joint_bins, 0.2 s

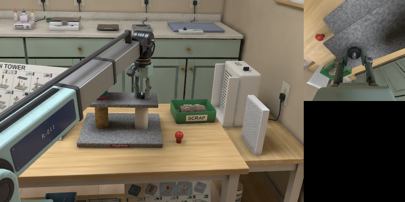R joints 27 96 187 187 0 -96 4, 789 -378 897, 0 0 -100, 51 86 0, 34. Torso joints 543. Base. Camera -460 -279 1405, 91 -10 -39, -10 -99 3

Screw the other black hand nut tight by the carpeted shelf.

128 128 128 128 128 128 188 65 128 128 128 128
